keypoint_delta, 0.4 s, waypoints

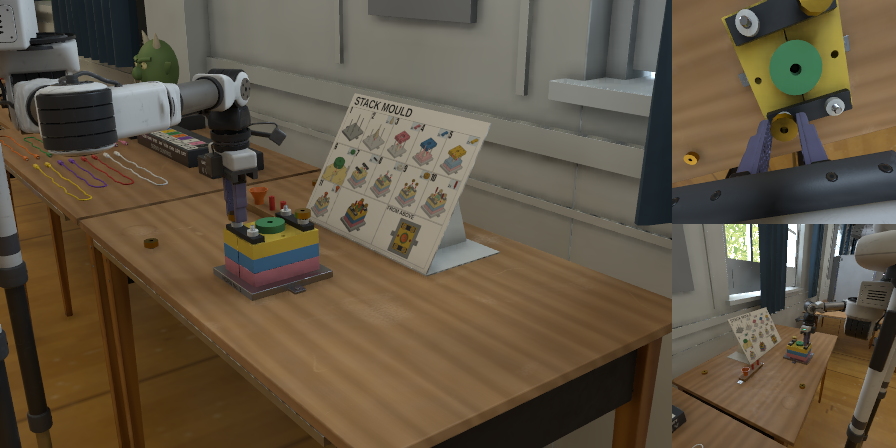R -188 437 1309, 1 100 1, 49 1 -87, 29. Base. Camera 564, -1 33 94, 100 2 0

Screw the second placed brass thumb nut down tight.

R500500501520500475480500521 B500500500
